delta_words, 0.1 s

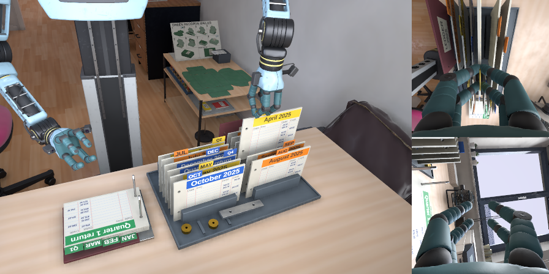R -284 511 597, 75 -17 -64, -16 -98 7, 26, tips 18 -21 131, 19 21 131, -19 21 131, -19 -21 131. L 184 432 724, 0 100 -1, 42 -1 -91, 0, tips 19 5 130, 19 -6 130, -19 -6 130, -19 6 130. Base. Camera 1438, 4 59 81, 100 -6 0

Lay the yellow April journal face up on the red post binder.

R right 27 up 46 near 3 tipnear 1 ccw 17 tipright 8 open 1t500500500i500500500m500500500r500499500 L left 2 up 87 away 1 tipaway 1t500477485i500534473m500535472r500466474 B500500500
